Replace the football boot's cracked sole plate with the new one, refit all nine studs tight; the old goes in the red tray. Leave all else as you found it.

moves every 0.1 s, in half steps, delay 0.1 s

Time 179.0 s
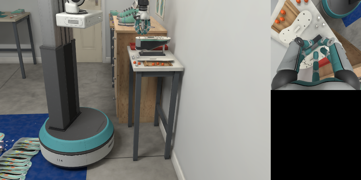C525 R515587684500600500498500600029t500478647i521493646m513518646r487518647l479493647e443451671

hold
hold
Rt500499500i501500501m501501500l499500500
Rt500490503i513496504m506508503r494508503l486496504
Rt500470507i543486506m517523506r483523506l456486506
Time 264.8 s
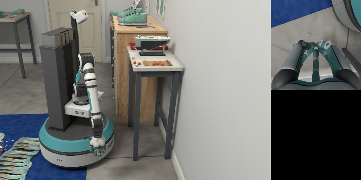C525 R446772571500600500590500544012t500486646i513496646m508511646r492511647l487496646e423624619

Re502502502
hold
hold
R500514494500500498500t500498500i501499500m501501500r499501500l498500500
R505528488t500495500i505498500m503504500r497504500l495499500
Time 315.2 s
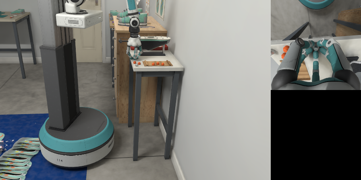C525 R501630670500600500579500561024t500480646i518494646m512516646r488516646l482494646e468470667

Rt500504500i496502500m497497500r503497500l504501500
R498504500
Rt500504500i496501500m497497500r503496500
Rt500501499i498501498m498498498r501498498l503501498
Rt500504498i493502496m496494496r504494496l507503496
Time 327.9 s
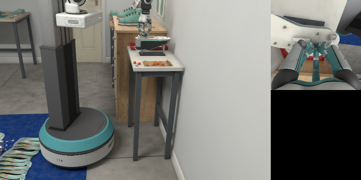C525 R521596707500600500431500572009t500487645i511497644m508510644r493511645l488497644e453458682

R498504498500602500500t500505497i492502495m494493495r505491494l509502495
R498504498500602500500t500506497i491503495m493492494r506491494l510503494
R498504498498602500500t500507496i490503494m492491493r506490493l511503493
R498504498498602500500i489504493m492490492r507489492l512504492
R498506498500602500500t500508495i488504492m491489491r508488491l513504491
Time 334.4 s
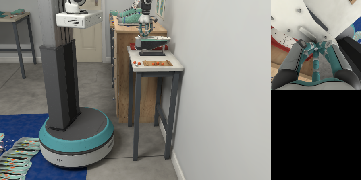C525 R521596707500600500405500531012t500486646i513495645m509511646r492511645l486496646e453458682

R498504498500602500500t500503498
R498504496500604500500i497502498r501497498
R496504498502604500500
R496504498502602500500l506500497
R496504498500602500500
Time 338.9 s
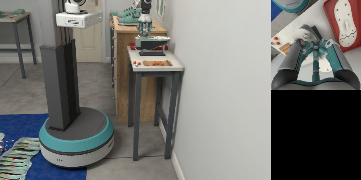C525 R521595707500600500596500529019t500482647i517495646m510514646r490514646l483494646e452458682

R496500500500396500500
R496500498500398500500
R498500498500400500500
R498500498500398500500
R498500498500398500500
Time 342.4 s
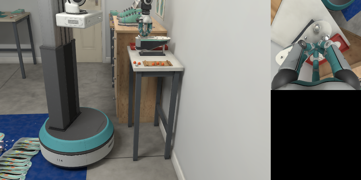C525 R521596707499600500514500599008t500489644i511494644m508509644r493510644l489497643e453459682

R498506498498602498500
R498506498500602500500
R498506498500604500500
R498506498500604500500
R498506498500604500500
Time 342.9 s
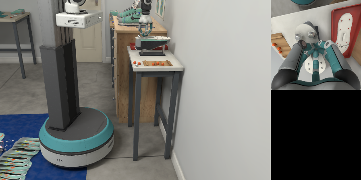C525 R521596707500600500593500536008t500489644i511494644m508509644r493510644l489497643e453459682

R498506498500604500500
R498506498498604500500
R498506498498604500500
R498506498500604500500t500513491i478512483m483483483r511479483l523503484
R500506498500606500500
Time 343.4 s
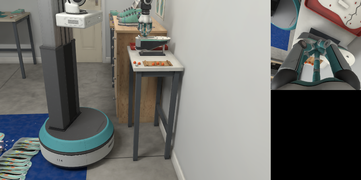C525 R521596707500600500588500452008t500490643i510492644m512506644r498512644l488502643e453459682

R500506498500606500500
R498506498500604498500
R498506498500604498500
R498506496500604500500m480489485r504477484l522493486
R498506496500604500500r501478486
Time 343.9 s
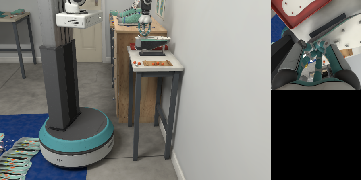C525 R521596707500600500510500401008t500490642i510491644m513501642r506511640l493510639e453459682

R496506496500606500500t500512492i480512484m481491487r499482490l515491492
R496506498500606500500t500512493i481512485m482493488r498483491l513490493
R496508498500604500500m482492488l513491493
R496508498500588500500t500494504i505504503m496512505r485502507l491486509
R496508498500548500500t500502499i494508496m489502499r491493501l502489503
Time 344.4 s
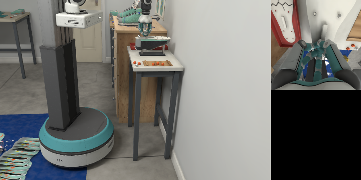C525 R521596707500600500425500434008t500489643i510491644m513501641r506510639l494509638e453459682

Rt500510493i482511487m483493490r499483492l514492494
Rt500515490i476512481m482486485r507478485l524497485
R498510500500502500500t500513491i479511483m484487486r506480486l522497486
Rt500513492i480510485m484488487
Ri480510484m483488486
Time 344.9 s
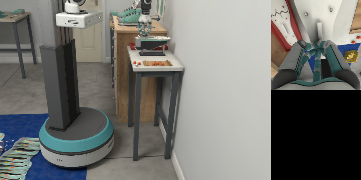C525 R521596707500600500417500445007t500488644i510493644m511504643r500511643l489504643e453459682

R500508498t500512492i481510485m486487487r508483487l520501487
R500504498t500506497i490507492m492494494r503491494l511499494
R498496498t500497501i502503499m500505501r495501501l498496501
R498482498t500492503i508501502m503510504r491507504l491494504
R497470488500490498500t500492503l490492504
R490462469502472498500t500494502m501507503r493504503l491492503
R484476443502452500500t500498501i503500501m499504501r495500501l498493501
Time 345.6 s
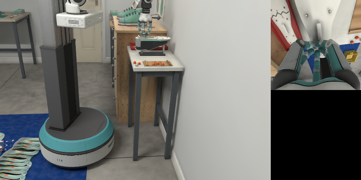C525 R521593706500600499418500442019t500481646i516494646m512512646r494516646l482500646e451457681

R483490423500434500500l501496500
R480500410500424500500t500501500
R478506406500420500500
R478508406498418500500
R480514408498418500500
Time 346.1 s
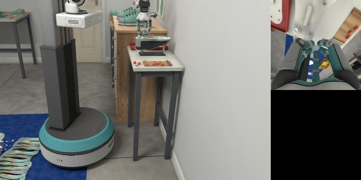C525 R516590683500600501474501404023t500480647i519494647m511516647r489516647l480493647e445452670

R480524412498418500500
R480534414500418500500
R480540416500418500500
R480544416498418500500
R480546416498418500500
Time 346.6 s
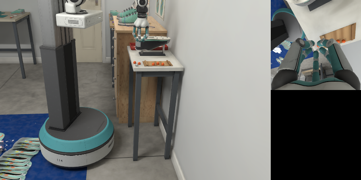C525 R512597662500600501542501409023t500480647i519494647m511516647r489516647l480493647e448453663

R482544417498418500500
R482544419500418500500
R481544421500420500500
R483540431498430500500
R487528451498450500500
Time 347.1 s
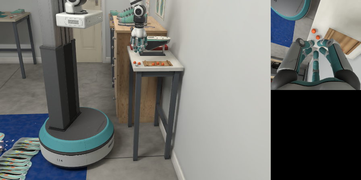C525 R507610638500600501595500470023t500480647i519494647m511516647r489516647l480493647e456460649

R492514473498472500500
R497506488
R498502496
hold
hold
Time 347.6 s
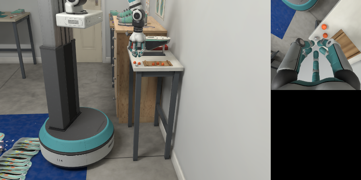C525 R506613633500600500599500487023t500480647i519494647m511516647r489516647l480493647e457462647

R498514498
R498530498502500498500
R498552500
R496564500
R496560500
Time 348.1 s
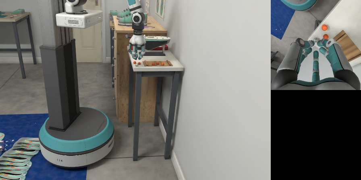C525 R507619633500600500599500487023t500480647i519494647m511516647r489516647l480493647e461466645

R498544498500500500500
R498530498
R496520498
R496510498
hold
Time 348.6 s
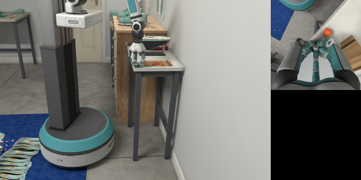C525 R506630633500600500599500487023t500480647i519494647m511516647r489516647l480493647e468473643

R498504498t500504500i497501500m498497500r502497500l503501500
Rt500505500i495501500m497496500r503496500l505502500
Rr503496500
Rt500502499i497501499m498498499r501497499l503501499
Rt500505497i494502496m496494496r504494496l506502496
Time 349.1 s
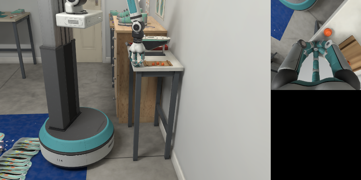C525 R507630633500600500599500487016t500484647i515495647m510513647r491513647l484495647e468473643

Rt500508496i490503494m493491494r506491494l510503494
Rt500507496i491503495m494492494r506492494l509503495
Ri492503495
hold
Rr505493495
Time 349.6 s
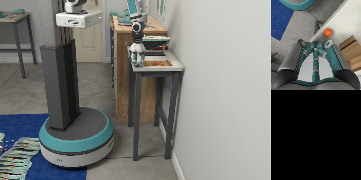C525 R506630633500600500599500487014t500485646i514495646m509512646r491512646l485495646e468474643

hold
hold
R498498498
R498488498
R498476498
R498458504500492500500
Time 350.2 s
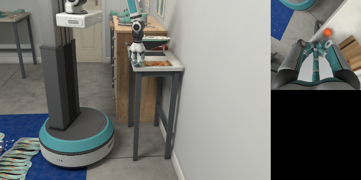C525 R507629633500600500599500487014t500485646i514495645m509512645r491512646l485495646e467473643

R499436512500480500500i493502497m495493496l509502495
R504430524500460500500
R509438541500434500500
R510450553500414500500
R512458559500404500500
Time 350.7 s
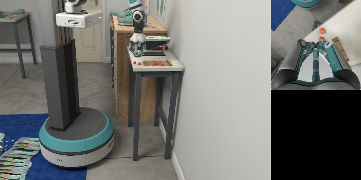C525 R508614638500600500598500518014t500485646i514495646m509512646r492512645l485495646e458462650

R514460561502402500500
R514460561502402502500
R514458559500402500500
R512458561500402500500
R512460561502402500500
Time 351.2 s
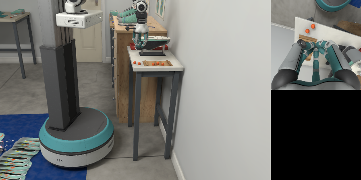C525 R512602655500600500545500589014t500485646i514495646m509512646r492512645l485495646e452456660

R514460561502400500500
R514464561502400500500i492503495r504493496l509501495
R514468563500402500500
R513476565500402500500
R515484567502402500500
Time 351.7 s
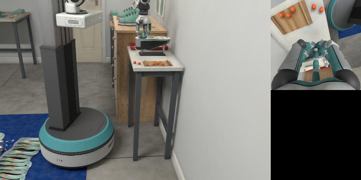C525 R516591673500600499454500589014t500485646i514495646m509512646r491512645l485495646e446452667

R515492569502402500500
R515498569502404500500
R514506561502416500500
R511514547502434498500
R506522530500456498500
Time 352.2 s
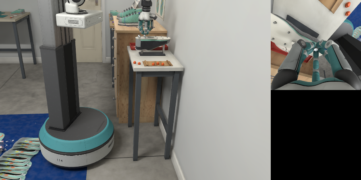C525 R521589692499600500402500520014t500485646i514495646m509512646r491512645l485495646e449454675

R499528514500478500500
R498524502
R498512498
hold
hold
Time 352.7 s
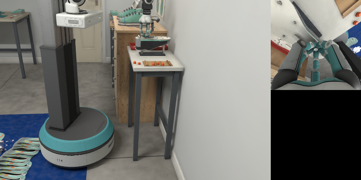C525 R522595696500600500400500499014t500485646i514495646m509512646r491512645l485495646e452457677

R496502498
R496504496t500507496i493502496
R496504496
R498506498
R498506498
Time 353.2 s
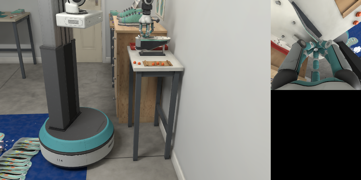C525 R522595696500600500400500499014t500485646i514495646m509512646r491512645l485495646e453457677

R498506498
hold
R496504498
hold
hold
